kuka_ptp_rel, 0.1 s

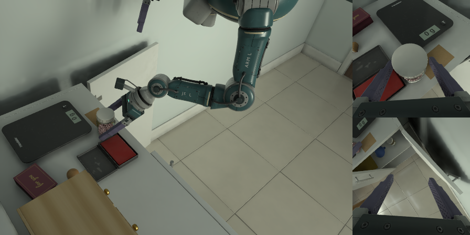R joints 60 39 -66 122 -116 89 70, 322 -75 995, 20 23 -95, 10 -97 -21, 80. L joints -10 19 -8 100 -5 -46 -148, 385 274 834, 70 14 -70, 20 -98 0, 80. Torso joints 638. Camera 208 901 1556, -5 -69 -72, -99 -5 11

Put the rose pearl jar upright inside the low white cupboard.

L: GRIP(40.0)
